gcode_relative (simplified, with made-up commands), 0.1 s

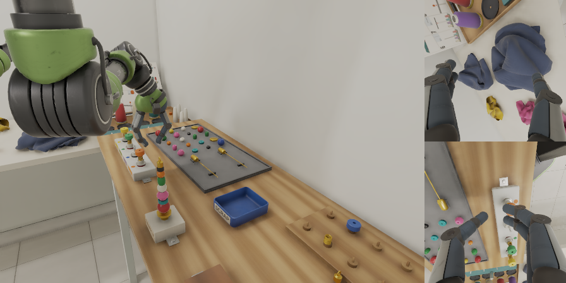R 422 -88 111, -7 5 -100, -78 62 8, 25, tips 0 -21 146, 12 21 146, -12 21 147. L 520 467 149, 49 27 -83, -80 -25 -55, 126, tips 0 75 145, 12 -74 147, -12 -74 147. Base. Camera -157 -542 419, 84 37 -40, 41 -91 1

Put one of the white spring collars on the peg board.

T1 G91 G1 X4.0 Y20.7 Z-1.7 A-0.1 B0.1 C1.1 S25.4
T2 G91 G1 X0.1 Y0.3 Z-0.2
